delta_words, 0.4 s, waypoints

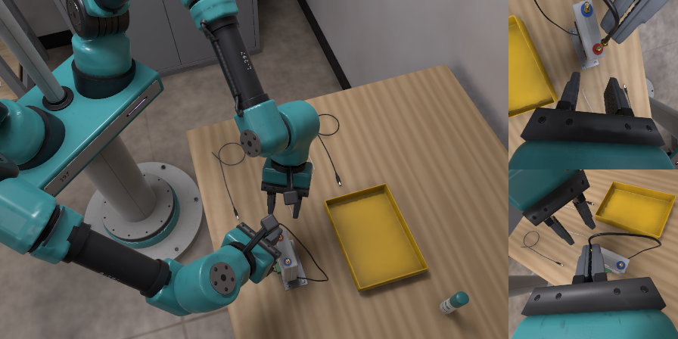R -9 770 293, 55 55 63, 75 0 -66, 2. L 17 799 367, -9 87 -48, -98 1 20, 41. Camera 939, -5 87 50, 100 6 0

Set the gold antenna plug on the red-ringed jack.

R right 2 down 9 away 1 close 2 L left 3 down 2 near 11 close 10
